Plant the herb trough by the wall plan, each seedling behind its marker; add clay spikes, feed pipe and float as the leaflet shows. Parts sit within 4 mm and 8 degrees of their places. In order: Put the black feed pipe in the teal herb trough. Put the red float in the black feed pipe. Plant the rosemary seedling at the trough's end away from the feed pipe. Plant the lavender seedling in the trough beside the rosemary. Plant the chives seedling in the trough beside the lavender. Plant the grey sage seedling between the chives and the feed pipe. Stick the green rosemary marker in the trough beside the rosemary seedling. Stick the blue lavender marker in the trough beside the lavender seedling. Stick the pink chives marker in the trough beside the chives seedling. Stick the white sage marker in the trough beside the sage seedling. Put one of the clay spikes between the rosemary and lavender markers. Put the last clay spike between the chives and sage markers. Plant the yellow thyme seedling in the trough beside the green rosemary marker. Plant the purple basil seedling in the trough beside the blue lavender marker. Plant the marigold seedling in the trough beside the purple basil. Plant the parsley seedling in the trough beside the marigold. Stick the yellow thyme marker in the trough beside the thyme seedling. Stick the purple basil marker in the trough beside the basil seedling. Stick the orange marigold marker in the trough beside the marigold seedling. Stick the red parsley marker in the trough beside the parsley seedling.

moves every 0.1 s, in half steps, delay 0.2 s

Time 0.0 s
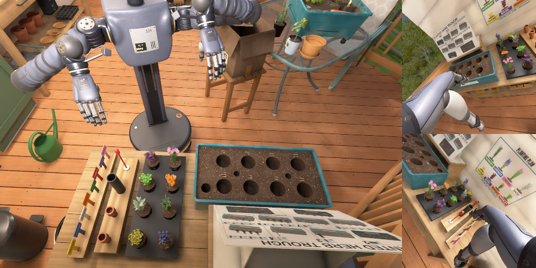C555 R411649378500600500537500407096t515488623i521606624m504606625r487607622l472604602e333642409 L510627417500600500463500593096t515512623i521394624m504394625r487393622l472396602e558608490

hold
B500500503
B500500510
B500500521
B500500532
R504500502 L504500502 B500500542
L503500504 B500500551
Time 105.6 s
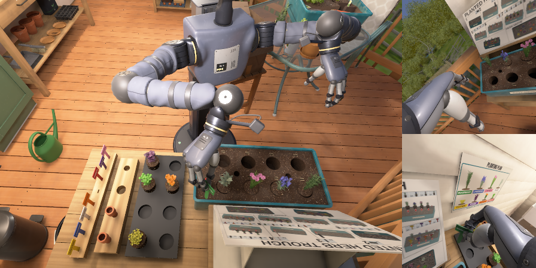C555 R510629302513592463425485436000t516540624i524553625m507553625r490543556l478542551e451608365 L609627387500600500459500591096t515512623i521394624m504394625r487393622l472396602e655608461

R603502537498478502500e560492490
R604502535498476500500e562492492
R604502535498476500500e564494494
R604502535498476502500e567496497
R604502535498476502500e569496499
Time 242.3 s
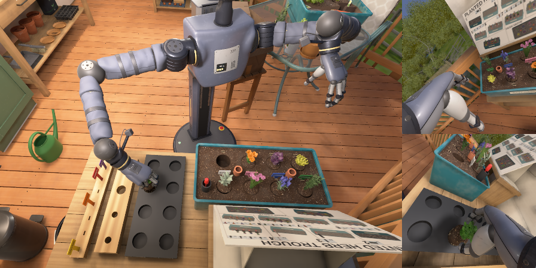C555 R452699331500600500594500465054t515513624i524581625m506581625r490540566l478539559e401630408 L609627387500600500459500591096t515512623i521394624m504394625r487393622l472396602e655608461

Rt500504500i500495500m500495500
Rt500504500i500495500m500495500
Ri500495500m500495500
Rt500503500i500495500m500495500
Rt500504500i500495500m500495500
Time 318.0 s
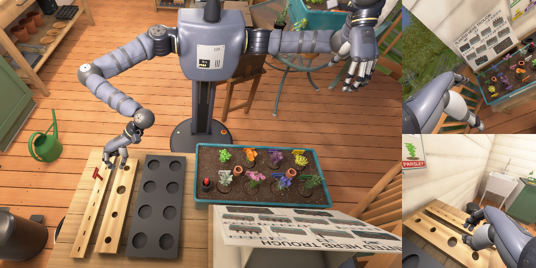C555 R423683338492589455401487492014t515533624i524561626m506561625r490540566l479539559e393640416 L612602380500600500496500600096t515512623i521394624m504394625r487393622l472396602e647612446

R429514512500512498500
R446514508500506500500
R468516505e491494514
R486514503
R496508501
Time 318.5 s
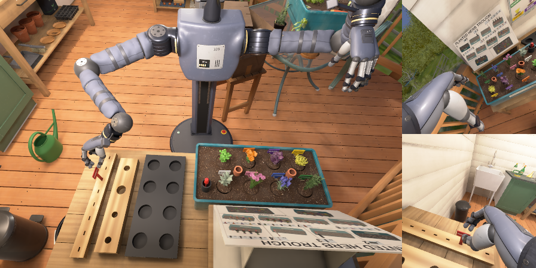C555 R401687341487590457401489509014t515533624i524561626m506561625r490540566l479539559e387640425 L612602380500600500496500600096t515512623i521394624m504394625r487393622l472396602e647612446

hold
hold
hold
hold
R498506500
R498516500
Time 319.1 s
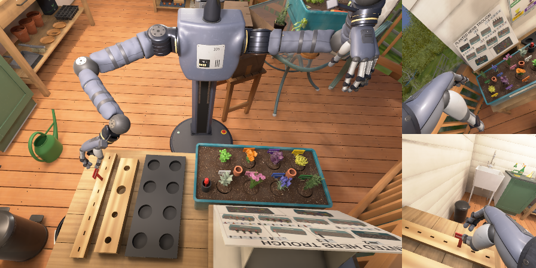C555 R399689341486590458401489509014t515533624i524561626m506561625r490540566l479539559e387639426 L612602380500600500496500600096t515512623i521394624m504394625r487393622l472396602e647612446

R496530501498502500500
R498538498
R500538500
R502532500
R502524502
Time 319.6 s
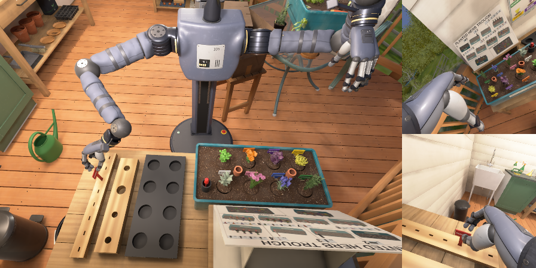C555 R398696341486589457401489510014t515533624i524561626m506561625r490540566l479539559e387642425 L612602380500600500496500600096t515512623i521394624m504394625r487393622l472396602e647612446

R500516502
hold
R500502500
hold
hold
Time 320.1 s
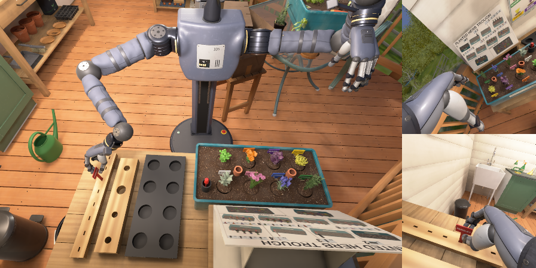C555 R399701341486589457401489510014t515533624i524561626m506561625r490540566l479539559e388644425 L612602380500600500496500600096t515512623i521394624m504394625r487393622l472396602e647611446

Rt500504500i500494499m500496500
hold
Rt500504500i500495500m500496500
Rt500504500i500496500m500496500
Rt499504500i500496500m500496500
Rt499504500i499495500m500496500
Rt500499500m500495500
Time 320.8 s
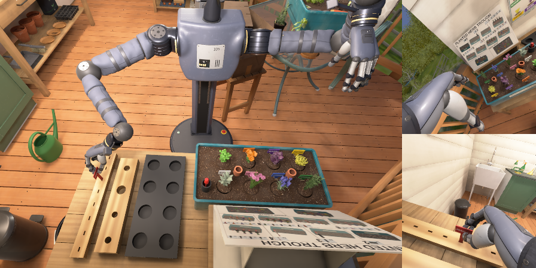C555 R399701341486589457401489509004t516537624i524555625m506557625r490540566l479539559e388644425 L612602380500600500496500600096t515512623i521394624m504394625r487393622l472396602e647611446

Rt500504498i499499499m500499499
Rt501509497i499498498m500498498r500501498l500501498
Rt502515495i499496498m500497498r500500497l501500497
Ri499495498m499496498l501500497
Rt501511496i499494498m499495498r500500497l501500497
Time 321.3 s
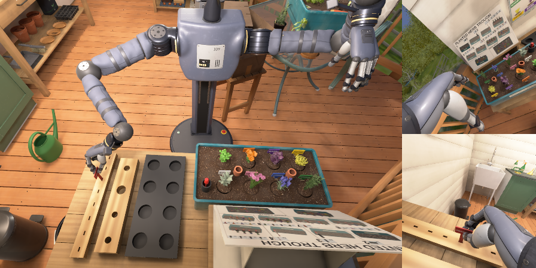C555 R399701341486589457401489509000t515538624i524552625m506553625r490540566l479539559e388644425 L612602380500600500496500600096t515512623i521394624m504394625r487393622l472396602e647612446

Ri498493497m499494497r500500497
Rl500500498
Rr500500497l500500498
R500494500
R500482500i499494498m500495498r499501497l500501498
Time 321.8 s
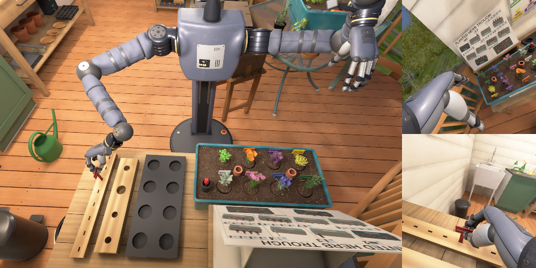C555 R399701341486589457401489510000t515540624i523553625m506554625r491540561l479539555e388644425 L612602380500600500496500600096t515512623i521394624m504394625r487393622l472396602e647611446

R500466502
R502450502
R519442502500496498500r500501499l500501499
R543442509500490500500e499478496
R567446514498482502500
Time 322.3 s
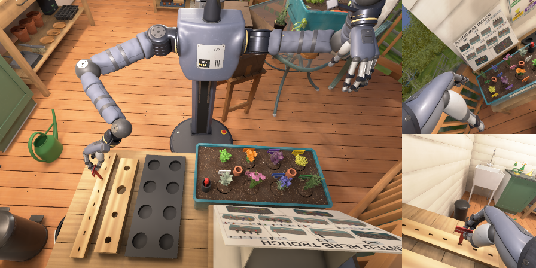C555 R399696341486589457401489510000t515540624i524553625m506554625r490541558l479540552e387642425 L612602380500600500496500600096t515512623i521394624m504394625r487393622l472396602e647611446

R584456516498472502500r500501499l500501499
R594466516498466502500
R596474517498464502500
R596478517498462500500e509496486
R594478518498462500500e511492483
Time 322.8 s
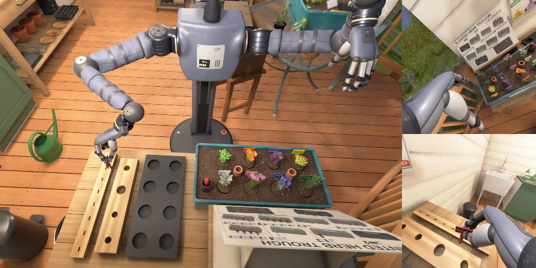C555 R418681345494589454401488489000t515540624i524553625m506554625r490542556l478542551e387638424 L612602380500600500496500600096t515512623i521394624m504394625r487393622l472396602e647612446

R594476518497462503500e516496478
R596476517497462503500e519496473
R596478517498462502500e518492471
R596478517498462502500
R596476516498462500500
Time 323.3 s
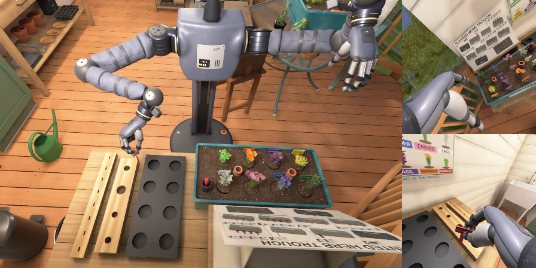C555 R445674350509587452412485456000t515540624i524553625m506554625r490542556l478542551e391637419 L612602380500600500496500600096t515512623i521394624m504394625r487393622l472396602e647612446

R596476516498464500500
R596476517498464502500e536492459
R596476517498462502500e533490464
R596476516498462502500e539488463
R596478516496462501500e543490464
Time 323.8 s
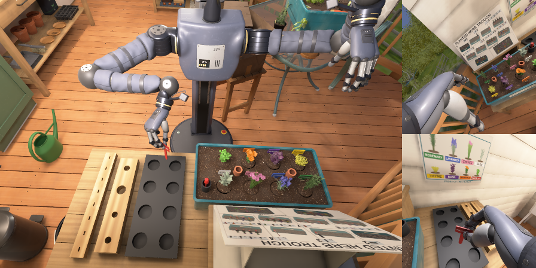C555 R472668354523587456432482429000t515540624i524553625m506554625r490542556l478542551e399636408 L612602380500600500496500600096t515512623i521394624m504394625r487393622l472396602e647612446

R594478516496462501500e542490466
R596474516498462502500e546484465
R596478517498462502500e550488466
R596478517498462500500e546488469
R594486516498466500500e553492472
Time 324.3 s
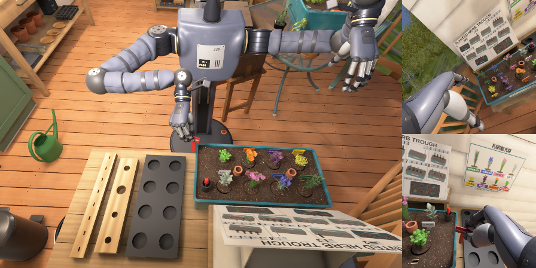C555 R499662359535587465463479410000t515540624i524552625m506554625r490542556l478542551e411633398 L612602380500600500496500600096t515512623i521394624m504394625r487393622l472396602e647611446

R587494513498474500500
R572508513498482500500
R551526509500488500500
R530530506
R511526504
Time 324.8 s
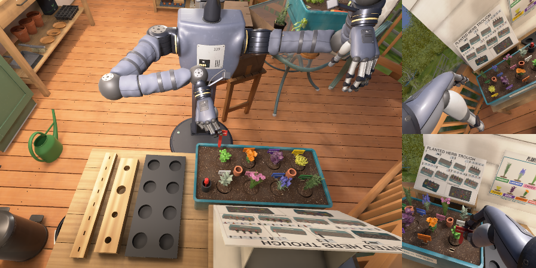C555 R523659364542587474489477403000t515540624i524552625m506554625r490542556l478542551e426632390 L612602380500600500496500600096t515512623i521394624m504394625r487393622l472396602e647612446

R500516502
hold
hold
hold
hold
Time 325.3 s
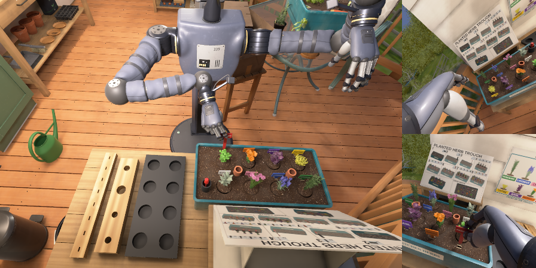C555 R527665365543587475491477403000t515540624i524552625m506554625r490542556l478542551e429635389 L612602380500600500496500600096t515512623i521394624m504394625r487393622l472396602e647612446

hold
R500508500498498502500
R502516502e504498499
R502520502e502502500
R500516502
R498514500
R498510498
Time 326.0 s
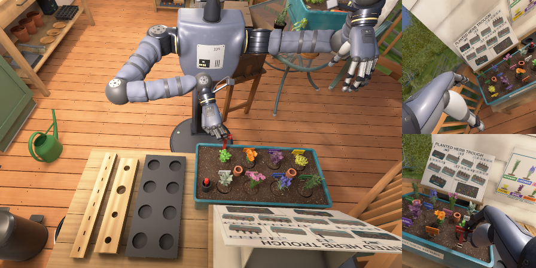C555 R528668365542587475492476403000t515540624i524552625m506554625r490542556l478542551e429636389 L612602380500600500496500600096t515512623i521394624m504394625r487393622l472396602e647611446

R500506498
R500506498
R500508498
R500508498
hold
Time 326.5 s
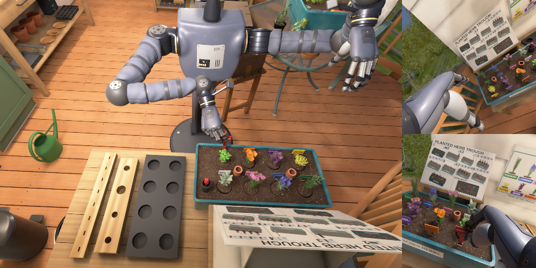C555 R528670364542587475492476403000t515540624i524552625m506554625r490542556l478542551e429637389 L612602380500600500496500600096t515512623i521394624m504394625r487393622l472396602e647611446

Rt501510497m499494497r500501499
hold
hold
R500506500
R500514498
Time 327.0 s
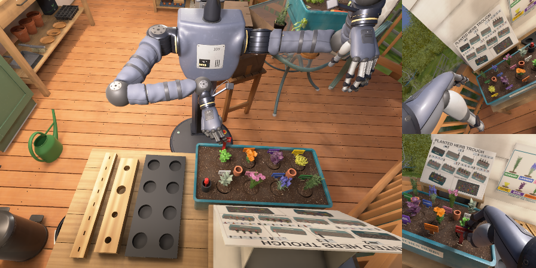C555 R528671364542587475492476403000t515540624i524552625m506553625r490543556l478542551e429638389 L612602380500600500496500600096t515512623i521394624m504394625r487393622l472396602e647611446

R501524494498502500500
R500530490496502501500
R500534492494502501500
R498534492494504499500
R499532496496504499500e504516501
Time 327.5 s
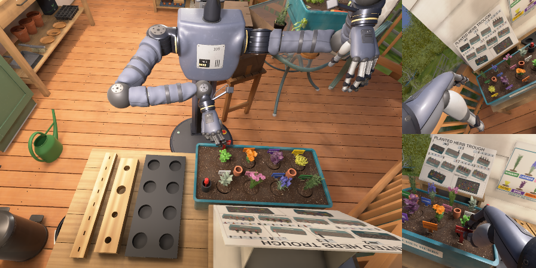C555 R528676363542587474492475404000t515540624i524552625m506553625r490543556l478542551e429641389 L612602380500600500496500600096t515512623i521394624m504394625r487393622l472396602e647611446

R500526498496502501500
R500520498
R500514498
hold
R500502500
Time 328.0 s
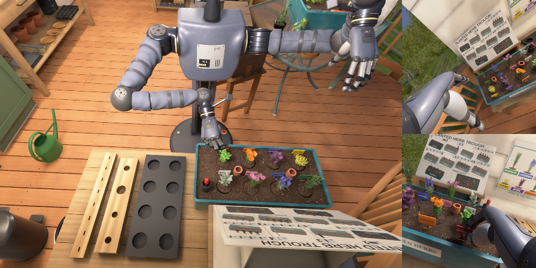C555 R528684362541586470490471405000t515540624i524553625m506553625r490543556l478542551e430646390 L612602380500600500496500600096t515512623i521394624m504394625r487393622l472396602e647611446

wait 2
Rt500506498i499497499m500498499
Rt500499500i500499500m500499500
Rt500498500i500501500m500501500
Rt500497500i500503500m500503500
Rt500497500i500504500m500504500
R500500500t500495500i500507500m500506500r500499502l500499501
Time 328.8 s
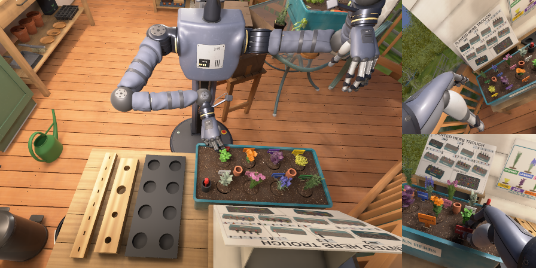C555 R528685361541586470490471405001t515537624i524554626m506554625r490543556l478542551e430646390 L612602380500600500496500600096t515512623i521394624m504394625r487393622l472396602e647611446

Rm500505500r500498506l501497503
Rr500499504l500499504
Ri500502500r500497504l500499503
Rm501501500r500499505l500499506
R496494501
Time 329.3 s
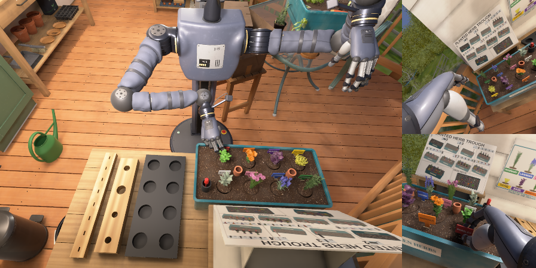C555 R528685361541586470490471405013t515532624i524561626m506560625r490541560l478540553e430646390 L612602380500600500496500600096t515512623i521394624m504394625r487393622l472396602e647611446

R492486502i500501500
R488470503r500500502l501500501
R483454506
R479442509e482464502
R477432515e480454502
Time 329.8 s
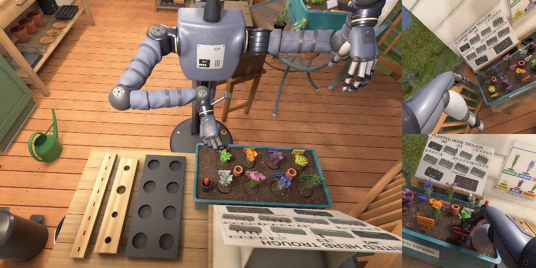C555 R526680362541586470490471405014t515532624i524562625m507561625r490540565l479539559e429645390 L612602380500600500496500600096t515512623i521394624m504394625r487393622l472396602e647611446

R470434523e475460508
R458444532e465466516
R454458535e459474519
R458470532e461478519
R468480523
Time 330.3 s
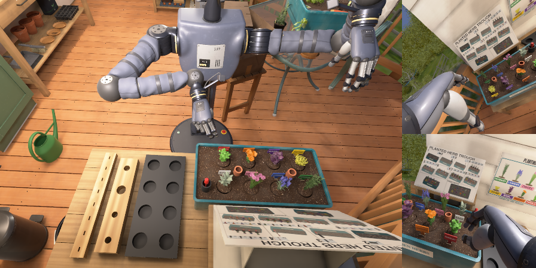C555 R518665367541586469490471405014t515532624i524562625m507561625r490540566l479539559e421635392 L612602380500600500496500600096t515512623i521394624m504394625r487393622l472396602e647611446

R481486515
R490492508
hold
hold
hold
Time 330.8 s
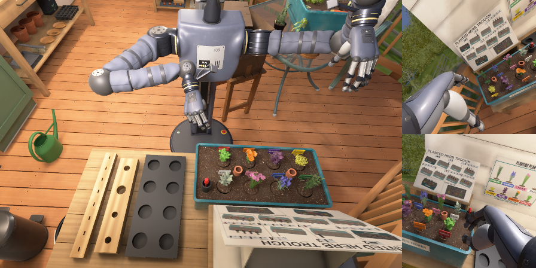C555 R511660373541586469490471405014t515532624i524562625m507561625r490540566l479539559e414631396 L612602380500600500496500600096t515512623i521394624m504394625r487393622l472396602e647612446

hold
hold
hold
hold
hold
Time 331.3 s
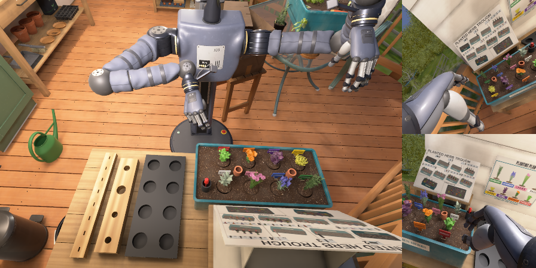C555 R511660373541586470490471405014t515532624i524562625m507561625r490540566l479539559e414631396 L612602380500600500496500600096t515512623i521394624m504394625r487393622l472396602e647612446

hold
hold
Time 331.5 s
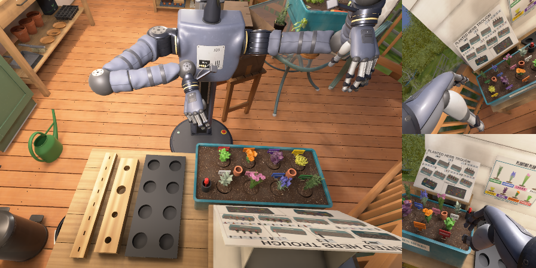C555 R511660373541586470490471405014t515532624i524562625m507561625r490540566l479539559e414631396 L612602380500600500496500600096t515512623i521394624m504394625r487393622l472396602e647612446

hold
hold
R500500500
done
